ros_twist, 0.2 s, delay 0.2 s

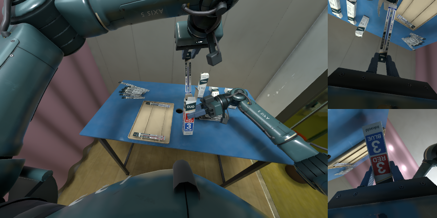R 454 -51 123, -28 91 -32, -92 -15 37, 42. L 523 -17 343, 69 10 -72, -21 98 -6, 22. Base. Camera 110 11 473, 71 10 -70, 14 -99 0

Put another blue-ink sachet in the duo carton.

right_twist: {linear: {x: 0.000, y: 0.000, z: 0.000}, angular: {x: 0.00, y: 0.00, z: 0.00}}
right_gripper: {position: 0.041}
left_twist: {linear: {x: -0.002, y: -0.001, z: -0.001}, angular: {x: 0.01, y: -0.01, z: 0.01}}
left_gripper: {position: 0.021}
cmd_vel: {linear: {x: 0.000, y: 0.000}, angular: {z: 0.00}}
